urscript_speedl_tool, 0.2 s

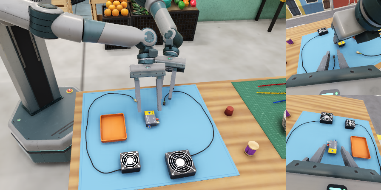R 47 623 580, 9 74 -66, -99 0 -14, 64. L 112 627 656, -14 50 -85, -99 0 16, 30. Camera 667, 3 69 72, 100 -4 0

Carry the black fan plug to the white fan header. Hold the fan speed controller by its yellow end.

speedl(in_tool([-0.016, 0.002, 0.021, 0.00, 0.00, 0.00]), a=5) # right
rq_move(127) # right
speedl(in_tool([-0.020, -0.004, 0.012, 0.00, 0.00, 0.00]), a=5) # left
rq_move(195) # left
